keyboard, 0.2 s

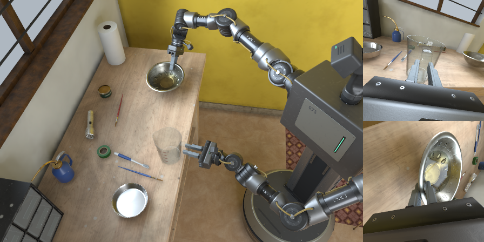R -112 1142 1215, -26 80 -54, -35 -60 -72, 13. L -39 1125 686, -93 6 36, 36 0 93, 22. Camera 2104, -4 80 60, 100 6 0

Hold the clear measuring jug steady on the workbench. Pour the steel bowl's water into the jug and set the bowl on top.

R> r9 x13 L> x21
